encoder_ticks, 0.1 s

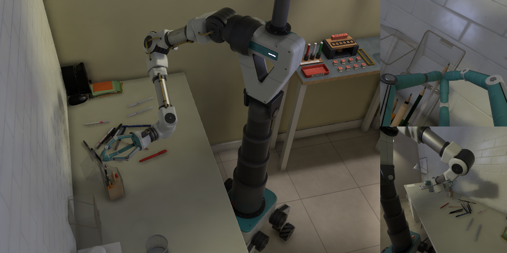R joints 3 60 -54 116 117 70 24, 535 -377 208, 97 -25 2, -25 -97 -1, 2, tips 0 -10 199, 7 4 198, -3 3 198. Torso joints 498. Base. Camera 1171 600 1554, -53 -44 -72, -65 76 0
2088,2726,1434,3367,3375,2844,2324,2,0,-10,199,7,4,198,-3,3,198,498,0,0,2048

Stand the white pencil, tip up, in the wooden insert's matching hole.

2086,2717,1432,3353,3366,2843,2331,0,0,-5,197,3,2,196,3,-2,195,498,0,0,2048
